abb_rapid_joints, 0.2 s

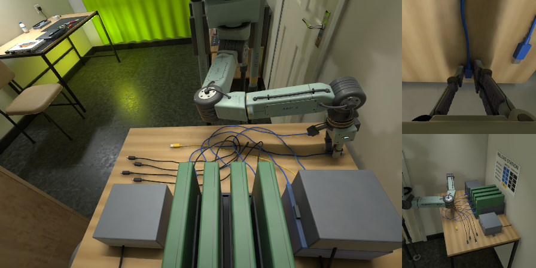R joints 26 87 -79 104 91 -86 -7, 681 273 23, 2 26 -97, -100 10 0, 21. Torso joints 587. Camera 1054 -142 592, -67 -5 -74, 5 99 -11
MoveAbsJ [26.3,86.8,-79.4,104.1,91.4,-86.0,-6.8], vmax, fine, tool0;
g_MoveTo 20.9;
Set_torso [587.0];

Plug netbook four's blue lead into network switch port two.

MoveAbsJ [26.3,86.7,-79.5,104.0,91.3,-85.9,-6.9], vmax, fine, tool0;
g_MoveTo 0.0;
